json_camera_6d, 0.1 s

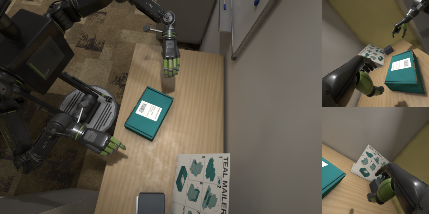R -176 157 700, 50 52 70, 79 7 -62, 39, tips 15 10 124, 15 84 125, 7 44 74, -10 40 66, -21 39 59. L 26 -170 820, -1 78 63, -8 -63 78, 60, tips 15 -9 124, 21 -84 125, 4 -84 125, -12 -85 121, -28 -87 109. Base. Camera 1689, 4 -37 -93
{"right": {"position": [-0.176, 0.157, 0.700], "rotation": [0.366, -0.854, 0.371, 0.785, 0.069, -0.616], "gripper": 0.039, "thumb": [0.015, 0.010, 0.124], "index": [0.015, 0.084, 0.125], "middle": [0.007, 0.044, 0.074], "ring": [-0.010, 0.040, 0.066], "little": [-0.021, 0.039, 0.059]}, "left": {"position": [0.026, -0.170, 0.820], "rotation": [-0.997, 0.038, -0.067, -0.076, -0.625, 0.777], "gripper": 0.060, "thumb": [0.015, -0.009, 0.124], "index": [0.021, -0.084, 0.125], "middle": [0.004, -0.084, 0.125], "ring": [-0.012, -0.085, 0.121], "little": [-0.028, -0.087, 0.109]}, "base": [0.000, 0.000, 0.000]}

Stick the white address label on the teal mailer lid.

{"done": true}
